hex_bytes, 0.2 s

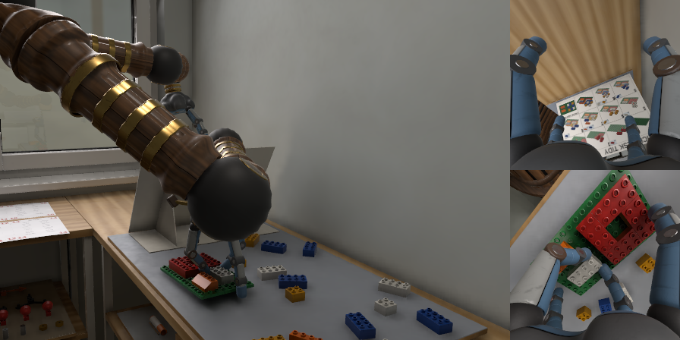R -82 416 1059, -7 99 10, 83 0 55, 25, tips 0 -22 178, 116 0 176, 0 22 178, -116 0 177. L -252 216 1735, 20 97 -14, 59 0 81, 195, tips 0 110 179, 110 0 179, 0 -110 179, -110 0 179. Base. Camera 469, 0 18 98, 100 -2 0

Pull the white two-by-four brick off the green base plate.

7F37FF868800800800F33800800800800800800800800800800800800800800800800800800000800800800800800800800800800800800800800800800
